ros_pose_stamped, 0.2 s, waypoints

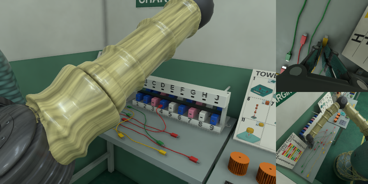R 744 38 20, 1 7 -100, 100 -7 0, 12. Base. Camera -48 -472 435, 84 42 -34, 46 -89 2
pose: {position: {x: 0.7443, y: 0.0375, z: 0.0203}, orientation: {x: -0.732, y: -0.681, z: -0.025, w: 0.022}}
gripper: {position: 0.0122}
base: {forward: 0.0000, left: 0.0000, turn_left: 0.000}

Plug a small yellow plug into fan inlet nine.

pose: {position: {x: 0.7443, y: 0.0358, z: 0.0420}, orientation: {x: -0.732, y: -0.680, z: -0.028, w: 0.020}}
gripper: {position: 0.0081}
base: {forward: -0.0001, left: 0.0000, turn_left: 0.001}
